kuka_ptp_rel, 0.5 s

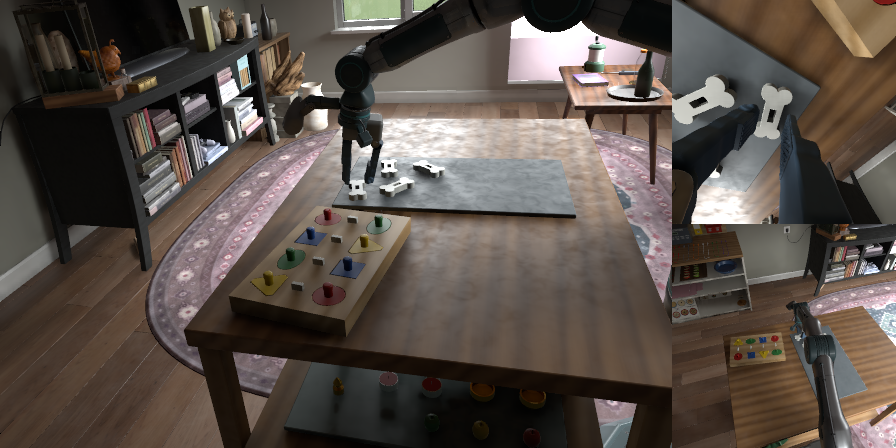R joints 9 64 51 -5 54 69, 805 -138 51, 17 -10 -98, 96 26 14, 32. Torso joints 153. Base. Camera 483 920 529, 29 -83 -47, -96 -28 -8

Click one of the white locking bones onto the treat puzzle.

PTP_REL {A1 -0.02, A2 1.52, A3 0.16, A4 -0.12, A5 -1.68, A6 0.21}
